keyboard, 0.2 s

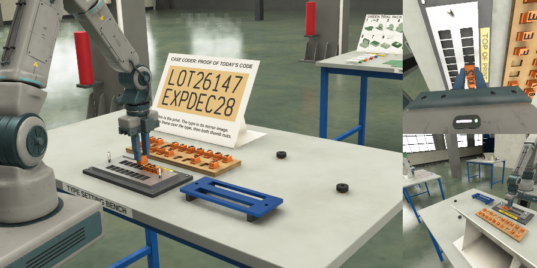R -190 473 1356, 0 100 0, 66 0 75, 21. Base. Camera 535, -1 29 96, 100 5 0

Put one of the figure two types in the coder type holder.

> f8 x21
